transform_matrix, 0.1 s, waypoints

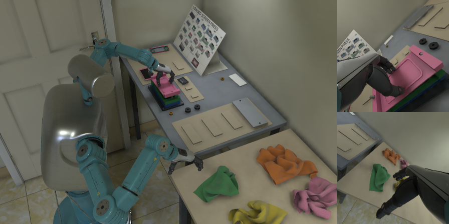R 474 -370 194, 0 0 -100, 100 0 0, 96, tips 15 -12 123, 21 106 124, 4 106 125. L 548 320 96, 1 0 -100, -98 -19 -1, 53, tips 15 -12 125, 21 -80 125, 4 -80 125. Base. Camera 235 -1215 1318, 15 72 -68, 97 -23 -2
right matrix: -0.001 1.000 0.000 0.474 1.000 0.001 0.000 -0.370 0.000 0.000 -1.000 0.194; gripper: 0.096; thumb: 0.015 -0.012 0.123; index: 0.021 0.106 0.124; middle: 0.004 0.106 0.125
left matrix: 0.187 -0.982 0.009 0.548 -0.982 -0.187 0.001 0.320 0.001 -0.009 -1.000 0.096; gripper: 0.053; thumb: 0.015 -0.012 0.125; index: 0.021 -0.080 0.125; middle: 0.004 -0.080 0.125
base: 0.000 0.000 0.000

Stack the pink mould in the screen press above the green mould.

right matrix: -0.001 1.000 0.000 0.474 1.000 0.001 0.000 -0.370 0.000 0.000 -1.000 0.193
left matrix: 0.179 -0.984 0.010 0.549 -0.984 -0.179 0.001 0.321 0.000 -0.010 -1.000 0.086; gripper: 0.031; thumb: 0.016 -0.028 0.123; index: 0.021 -0.072 0.124; middle: 0.004 -0.077 0.124
base: 0.001 0.000 0.000
